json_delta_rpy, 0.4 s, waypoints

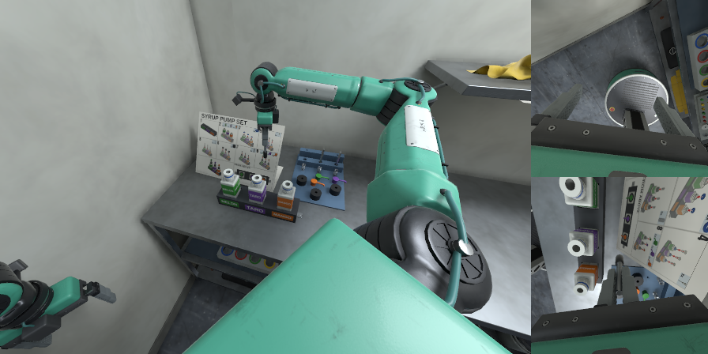R 549 -408 271, 0 -1 -100, 76 -65 0, 9. L 437 232 119, 0 0 -100, 0 -100 0, 110. Base. Head -40 44. Camera 118 -53 631, 55 -46 -70, -64 -77 0

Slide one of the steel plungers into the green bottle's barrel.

{"right": {"position": {"x": 44.1, "y": 146.5, "z": -5.3}, "rotation": {"roll": 0.3, "pitch": 0.0, "yaw": 0.0}, "grip": 0.00}, "left": {"position": {"x": 0.2, "y": 1.0, "z": -0.3}}, "base": {"forward": 0.0, "left": 0.1, "turn_left": 0.0}}
